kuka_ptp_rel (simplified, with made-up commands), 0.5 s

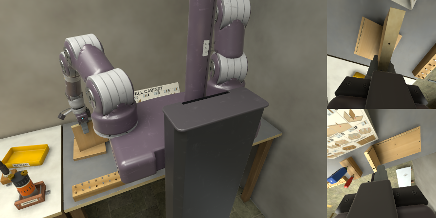R joints 15 15 49 94 0 23 -3, 383 -275 1123, -1 0 -100, -20 -98 0, 0. L joints 15 65 40 42 0 33 -97, 509 311 948, 0 0 -100, -99 -15 0, 22. Torso joints 966. Base. Camera -429 237 1659, 76 -31 -57, -39 -92 -2

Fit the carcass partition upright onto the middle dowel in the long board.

R: PTP_REL {A1 0.06, A2 -0.11, A3 0.05, A4 0.12, A5 0.03, A6 -0.10, A7 -0.08}
L: PTP_REL {A1 -0.04, A2 -6.68, A3 1.88, A4 4.17, A5 0.00, A6 0.61, A7 0.05}
L: GRIP(0.0)
